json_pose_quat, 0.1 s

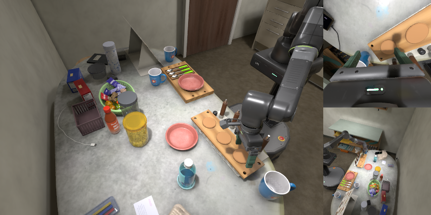R 658 360 125, 3 19 -98, -41 -89 -19, 100. Base. Camera 1053 553 748, -25 -64 -73, -91 41 -5
{"arm": {"position": [0.658, 0.360, 0.125], "rotation": [0.098, -0.973, 0.210, 0.004], "gripper": 0.100}, "base": [0.000, 0.000, 0.000]}

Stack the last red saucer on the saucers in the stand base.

{"arm": {"position": [0.676, 0.302, 0.120], "rotation": [0.138, -0.972, 0.191, 0.003], "gripper": 0.060}}
